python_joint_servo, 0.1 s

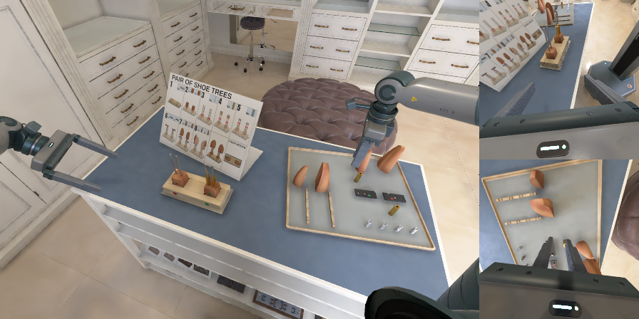R joints 79 80 -89 100 -94 81 -23, 501 -570 134, 0 0 -100, 70 -72 0, 33. L joints 76 29 -90 36 139 -90 72, 721 219 134, -24 -75 -62, -95 30 0, 128. Torso joints 814. Base. Head -19 46. Camera 132 -28 680, 65 -23 -72, -33 -95 0
right.servo_j([1.382, 1.394, -1.549, 1.754, -1.637, 1.417, -0.405])
right.gripper.move(0.033)
left.servo_j([1.334, 0.507, -1.574, 0.620, 2.427, -1.570, 1.265])
left.gripper.move(0.128)
torso.move(0.814)
base.move(0.000, 0.000, 0.000)
head.move(-0.333, 0.801)

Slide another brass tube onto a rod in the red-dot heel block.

right.servo_j([1.336, 1.428, -1.558, 1.667, -1.636, 1.357, -0.516])
left.servo_j([1.333, 0.505, -1.574, 0.616, 2.427, -1.572, 1.263])
